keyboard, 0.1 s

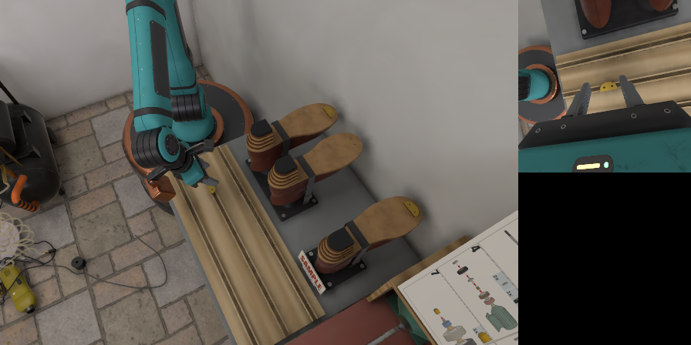R -143 856 496, 41 89 21, 47 0 -88, 52. Camera 1707, 0 86 50, 100 0 0

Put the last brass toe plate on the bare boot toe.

> a2 f8 s1
